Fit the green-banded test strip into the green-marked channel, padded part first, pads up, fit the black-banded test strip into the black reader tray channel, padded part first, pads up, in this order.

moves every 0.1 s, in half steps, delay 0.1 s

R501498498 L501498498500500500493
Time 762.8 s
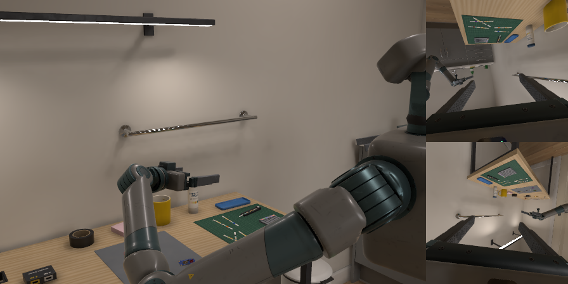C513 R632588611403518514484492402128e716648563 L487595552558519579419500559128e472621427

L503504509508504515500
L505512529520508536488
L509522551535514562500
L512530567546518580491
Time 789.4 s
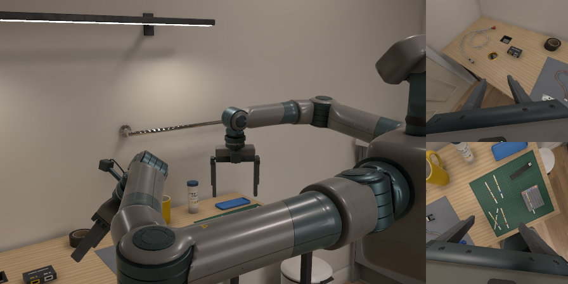C513 R517625585500600508600500500128e596557610 L420617475438577517526500597060e476576380

hold
R503526505500500500471
R503554509500500500460
R503586516500500500460
R503602518500500500460
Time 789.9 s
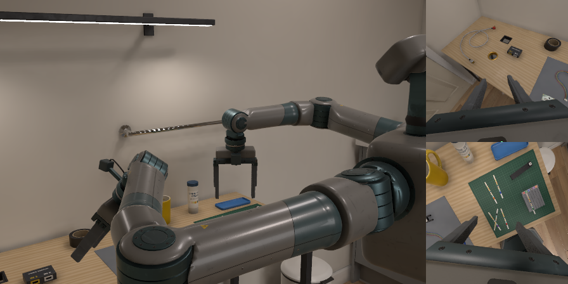C513 R517628585500600509600500500096e596559610 L420617474438577517526500597060e476576380

R502610520499500502460
R502608520499500502463e499564504
R502592520e499552504
R502572520
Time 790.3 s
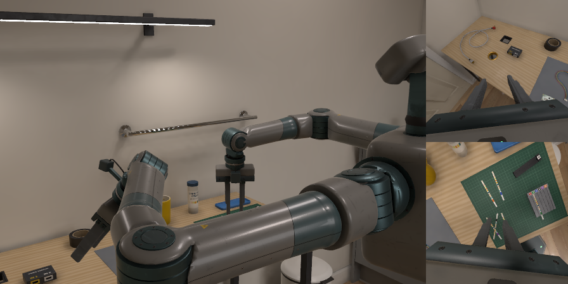C513 R517647589500600508600500500021e597571611 L420617475438577517526500597060e476575380

R504544514
hold
R503506503
hold
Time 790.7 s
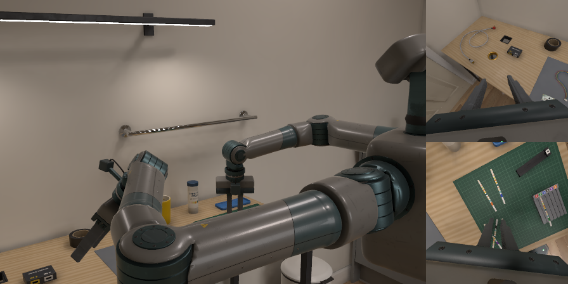C513 R517654591500600508600500500021e597574612 L420617475438577517526500597060e476575380

hold
hold
R502512501502500501491
R502526501502498501489
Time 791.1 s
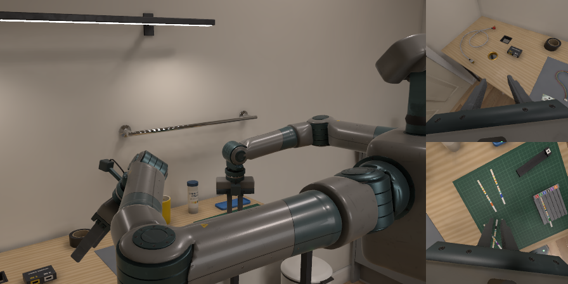C513 R517655591500600508600500500012e597574612 L420617474438577517526500597060e476575380

R502532501
R502528501
R504522501
R504520499
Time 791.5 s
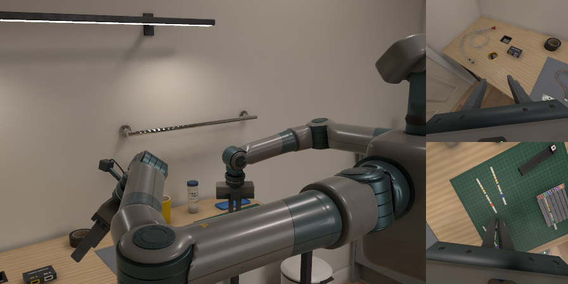C513 R517659591500600509600500501010e597577612 L420617475438577517526500597060e476575380

hold
hold
R502502501
R502502501500500500490
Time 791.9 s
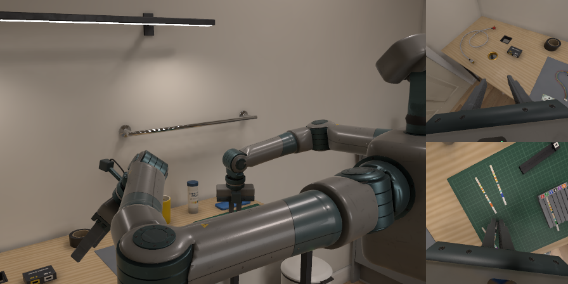C513 R517661591500600509600500501010e597578611 L420617474438577517526500597060e476575380

hold
hold
hold
hold
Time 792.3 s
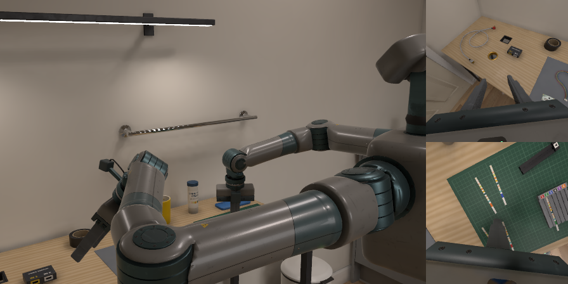C513 R517661591500600509600500501000e597578611 L420617474438577517526500597060e476575380

hold
hold
R501502498
R499502497
R497502497
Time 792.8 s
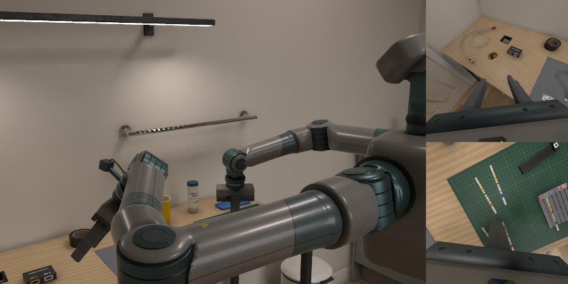C513 R517661591500600509600500501000e597578611 L420617474438577517526500597060e476575380

R495500496
R497498497
R499496497
R500492500
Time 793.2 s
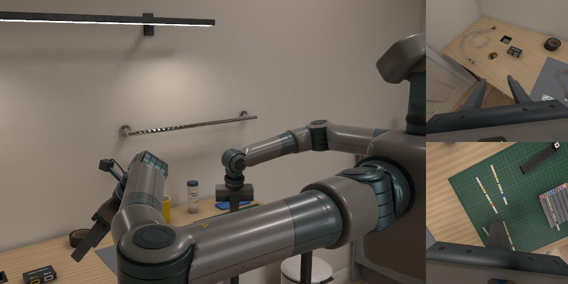C513 R516661591500600509600500501000e596578611 L420617475438577517526500597060e476575380

R502488501500498500514
R502484501500490500500
R503482499498480499505
R503482499496470501500
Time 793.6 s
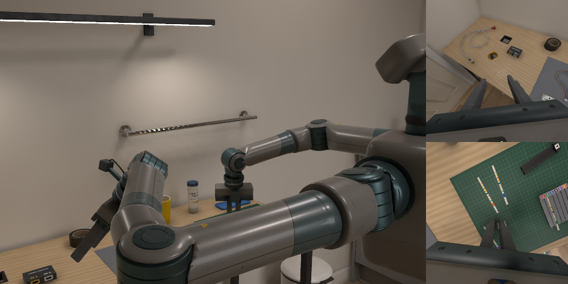C513 R516660591500600509600500504017e596577611 L420617474438577517526500597060e476575380

R503480497496462501503e503488503
R503480497496460501500
R503480497496460499500
R503482499496464499500 L503498499
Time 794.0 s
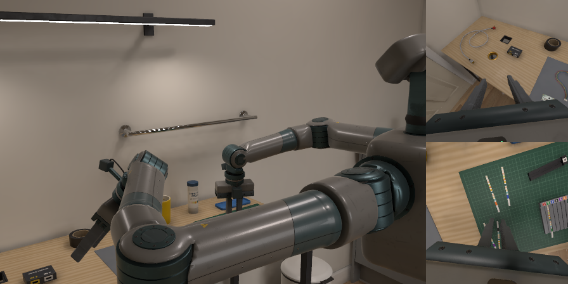C513 R516657591498600506597500524020e598575612 L420617475438577517526500597060e476575380

R501484498496470499500
hold
R503494499
hold
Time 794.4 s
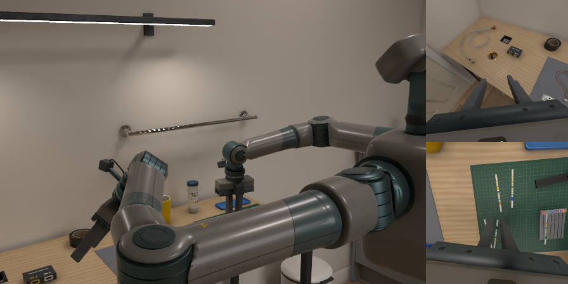C513 R516655590498600504592500538020e598575612 L420617474438577517526500597060e476575380

hold
hold
R504512501500498500490
R505526504
R507532504
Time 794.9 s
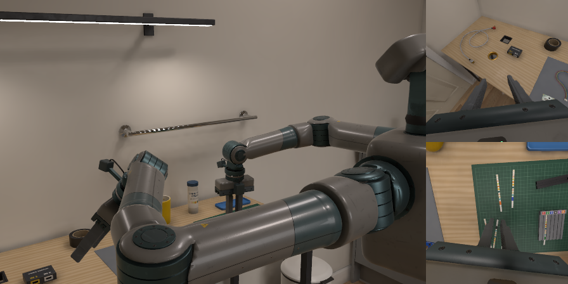C513 R516655590498600504592500539012e598575612 L420617474438577517526500597060e476575380

R505530504
R504524501
R502520501
hold
